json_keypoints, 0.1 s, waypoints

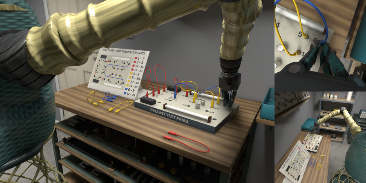R 827 -476 73, 34 5 -94, 16 -99 1, 11. Base. Camera -119 -817 441, 67 67 -33, 70 -71 -2
{"arm": {"points": [786.2, -482.4, 185.8, 824.8, -461.0, 73.1, 829.7, -491.7, 73.3]}, "base": [0.0, 0.0, 0.000]}

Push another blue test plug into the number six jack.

{"arm": {"points": [784.9, -482.5, 175.4, 824.8, -466.3, 63.0, 828.0, -486.1, 63.1]}, "base": [-0.1, 0.0, 0.000]}
